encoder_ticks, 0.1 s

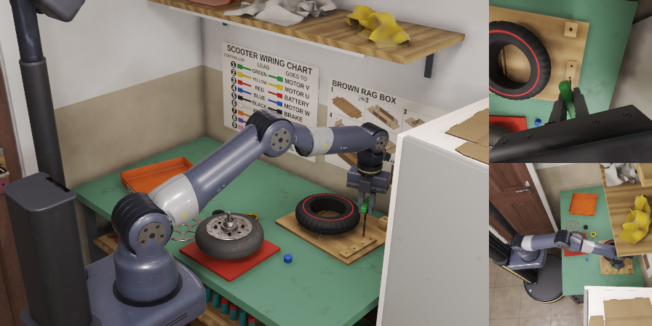R joints 14 72 29 0 79 -36, 704 -161 136, 1 0 -100, 37 -93 1, 15. Torso joints 552. Base. Camera -595 -1011 1060, 62 64 -45, 72 -70 -1
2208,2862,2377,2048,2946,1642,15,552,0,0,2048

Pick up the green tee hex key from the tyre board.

2208,2859,2374,2049,2955,1642,0,552,0,0,2048
